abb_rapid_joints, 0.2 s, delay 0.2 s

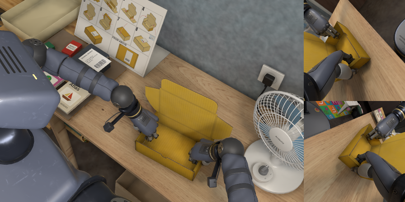R joints 44 47 -65 93 79 -58 -71, 501 -193 41, 27 -14 -95, -16 97 -18, 4, tips 17 53 123, 23 73 125, 6 72 124, -10 44 55, -22 42 51. L joints 61 32 -95 101 52 -50 -9, 460 50 36, 19 25 -95, -15 96 23, 4, tips 15 -45 123, 23 -65 124, 6 -64 124, -10 -44 56, -22 -42 51. Torso joints 735. Base. Camera -30 -393 1116, 46 38 -80, 64 -77 1
T_ROB_R: MoveAbsJ [43.9,46.8,-64.9,92.5,78.9,-57.7,-71.1], vmax, fine, tool0;
T_ROB_R: g_MoveTo 4.4;
T_ROB_R: Set_thumb [16.8,52.8,122.8];
T_ROB_R: Set_index [23.3,72.7,124.7];
T_ROB_R: Set_middle [5.7,71.6,124.0];
T_ROB_R: Set_ring [-10.0,43.9,55.3];
T_ROB_R: Set_little [-22.2,42.1,51.0];
T_ROB_L: MoveAbsJ [61.0,32.0,-94.9,100.9,51.9,-50.5,-8.8], vmax, fine, tool0;
T_ROB_L: g_MoveTo 4.3;
T_ROB_L: Set_thumb [15.1,-45.2,122.7];
T_ROB_L: Set_index [23.3,-65.0,124.2];
T_ROB_L: Set_middle [5.7,-64.2,123.8];
T_ROB_L: Set_ring [-10.0,-43.9,55.5];
T_ROB_L: Set_little [-21.8,-42.2,50.8];
Set_torso [734.5];
Set_base [0.0,0.0,0.0];

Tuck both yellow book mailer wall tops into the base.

T_ROB_R: MoveAbsJ [44.4,46.3,-66.0,92.0,76.3,-59.1,-68.2], vmax, fine, tool0;
T_ROB_R: g_MoveTo 0.0;
T_ROB_R: Set_thumb [18.8,75.9,110.5];
T_ROB_R: Set_index [22.4,66.2,123.7];
T_ROB_R: Set_middle [5.4,62.8,121.9];
T_ROB_R: Set_ring [-10.2,43.3,56.1];
T_ROB_R: Set_little [-21.9,42.1,51.1];
T_ROB_L: MoveAbsJ [60.2,35.1,-94.1,101.8,54.2,-45.8,-11.9], vmax, fine, tool0;
T_ROB_L: g_MoveTo 0.3;
T_ROB_L: Set_thumb [18.4,-67.2,111.4];
T_ROB_L: Set_index [22.1,-53.9,121.0];
T_ROB_L: Set_middle [5.5,-53.0,119.9];
T_ROB_L: Set_ring [-10.1,-42.3,56.4];
T_ROB_L: Set_little [-21.3,-42.3,51.0];
